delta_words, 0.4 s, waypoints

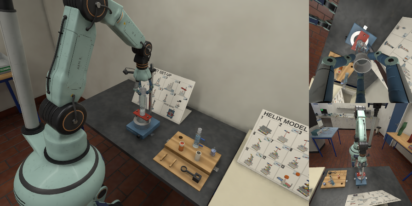R -39 549 878, 2 100 4, 60 -5 80, 34, tips 0 -22 144, 24 14 145, -22 13 144. Base. Camera 1551, 3 58 82, 100 -5 0

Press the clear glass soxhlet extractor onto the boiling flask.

R up 7 tipnear 1 close 15t500527485i462478473m535479475 B500500500
